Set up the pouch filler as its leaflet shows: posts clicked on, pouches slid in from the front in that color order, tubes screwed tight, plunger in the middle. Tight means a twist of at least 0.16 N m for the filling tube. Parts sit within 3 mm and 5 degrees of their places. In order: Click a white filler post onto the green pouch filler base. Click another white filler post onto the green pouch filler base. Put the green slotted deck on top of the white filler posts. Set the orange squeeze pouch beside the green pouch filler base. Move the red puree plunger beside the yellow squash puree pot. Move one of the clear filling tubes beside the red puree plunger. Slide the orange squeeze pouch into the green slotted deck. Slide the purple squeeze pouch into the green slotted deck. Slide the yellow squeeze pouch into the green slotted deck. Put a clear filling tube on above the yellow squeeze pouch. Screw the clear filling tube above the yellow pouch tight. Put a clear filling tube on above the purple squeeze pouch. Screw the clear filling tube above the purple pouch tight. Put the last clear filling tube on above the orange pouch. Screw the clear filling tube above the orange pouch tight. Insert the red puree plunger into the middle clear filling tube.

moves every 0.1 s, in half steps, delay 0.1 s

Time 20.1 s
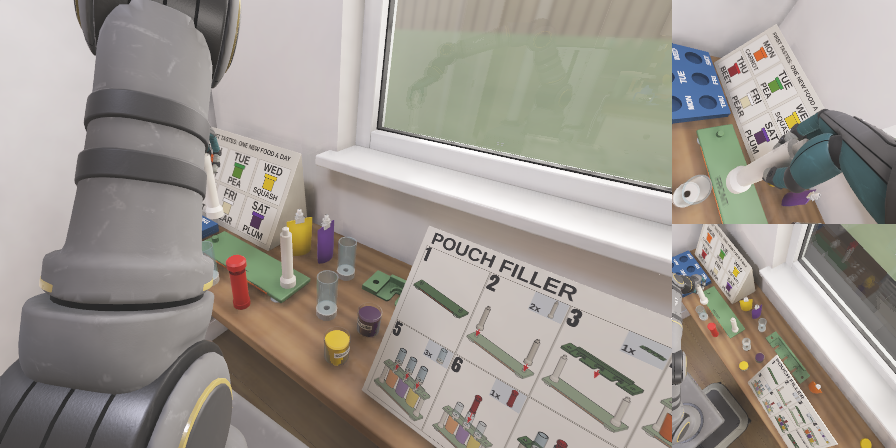C530 R433559414500600500516500599018t512523605i517554606m503553605e467493319

B497541478
B497532482
R504498499 B498523488
B499513493
hold
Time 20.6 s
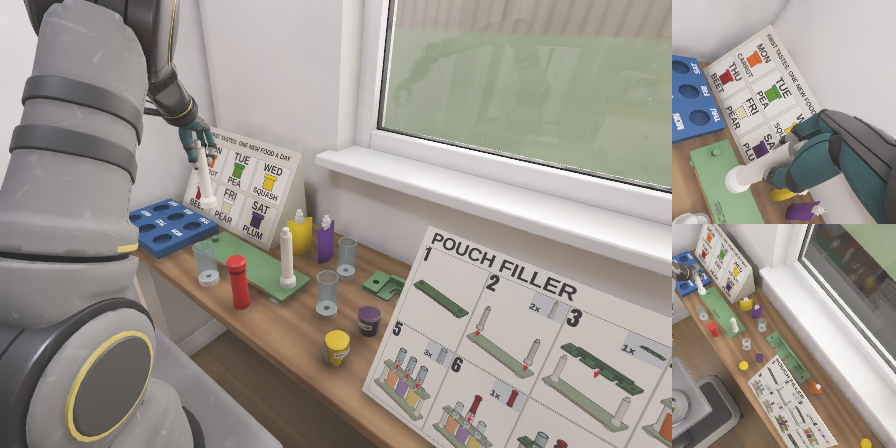C530 R428559423500600500522500598018t512523605i517554606m503553605e456493326

hold
hold
hold
R493530520500494500500
R487560540500490500500
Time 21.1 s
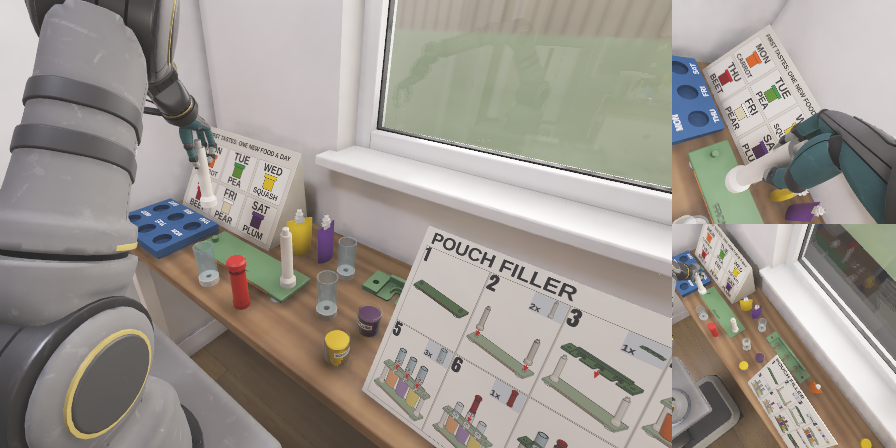C530 R428560423500600500522500598018t512523605i517554606m503553605e456494327

R481584557500486500500
R477592562500484500500
R477594562502482499500
R477594560503482500500
R481592552503484500500
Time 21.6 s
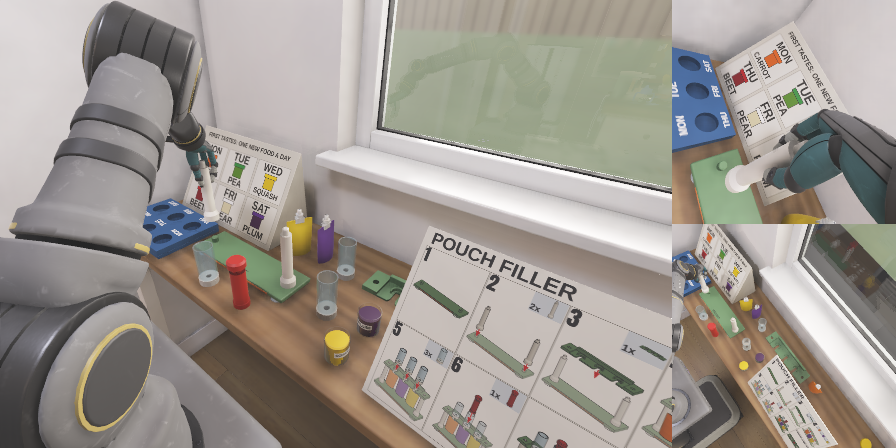C530 R423579435500600499511501599018t512523605i517554606m503553605e454508341

R487586542501488502500
R490560527
hold
hold
hold
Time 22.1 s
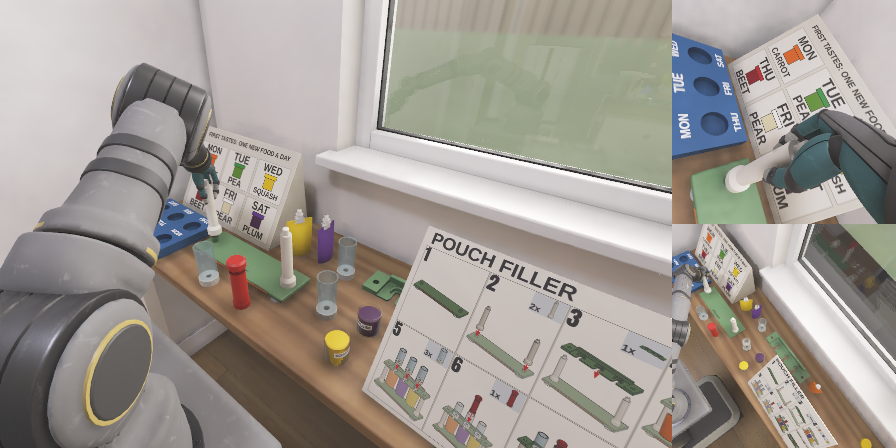C530 R421590441500600499505501600018t512523605i517554606m503553605e452518346

hold
R500508500501500502500
R500514500502500503500
R500520500502500503500
R502520499502500503500
R502518499
